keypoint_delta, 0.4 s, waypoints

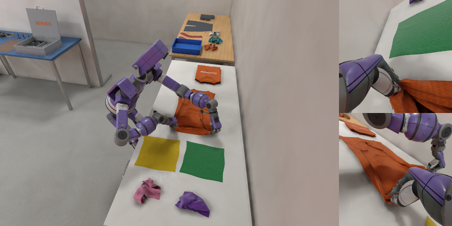R 39 1110 1123, 5 97 25, 93 -13 35, 0, tips 15 41 124, 22 51 126, 3 50 125, -13 47 122. L 360 1110 1063, 2 99 13, -39 -11 91, 0, tips 14 -34 124, 21 -50 125, 2 -49 127, -13 -48 123. Base. Camera 1956, 1 66 75, 100 -2 0

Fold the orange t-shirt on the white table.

R500505498501500502501500501t505535481i497477488m502491494r500500500 L499505499503500496500500504t506461481i497523488m504514493r500502499
